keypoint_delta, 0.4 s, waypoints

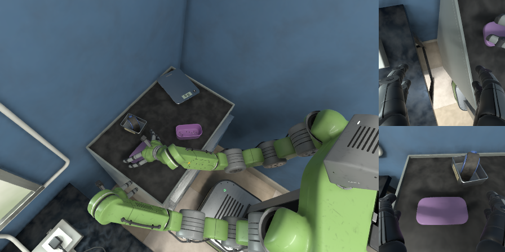R -125 911 363, -58 71 40, 56 0 83, 126, tips 18 -92 135, 18 90 137, -18 92 135, -18 -91 136. L -190 904 137, -9 97 24, 75 -9 65, 126, tips 18 74 147, 18 -74 147, -18 -74 147, -18 74 147. Camera 969, 10 88 47, 99 -11 0

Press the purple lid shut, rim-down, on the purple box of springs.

R495530503501500500501501500t500506504i500492503m500491506r500508505 L500500500
